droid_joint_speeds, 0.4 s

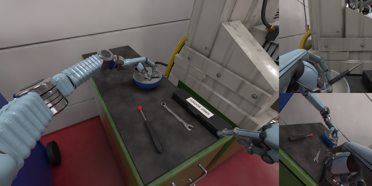R joints -4 69 21 139 86 -55 -14, 413 -201 110, 12 1 -99, 64 76 9, 0, tips 34 119 86, 32 167 127, 6 63 69, -9 58 63, -21 58 57. L joints 66 47 -42 49 123 -49 -28, 735 141 68, -18 -58 -80, -88 45 -13, 4, tips 16 -77 126, 26 -98 127, 6 -98 127, -10 -64 58, -22 -63 51. Torso joints 280. Camera 166 25 464, 72 22 -66, 30 -96 0

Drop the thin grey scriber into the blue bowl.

[0.00, 0.00, 0.00, 0.00, 0.00, 0.00, 0.00, 1.00, 0.000, 0.000, 0.000, 0.000, 0.000, 0.000, 0.000, 0.000, 0.000, 0.000, 0.000, 0.000, 0.000, 0.000, 0.000, 0.02, 0.04, -0.17, 0.10, -0.05, 0.14, -0.03, 1.00, -0.003, 0.017, 0.007, 0.003, -0.009, 0.000, 0.001, -0.010, 0.004, 0.000, 0.000, 0.000, 0.000, 0.000, 0.000, 0.000]
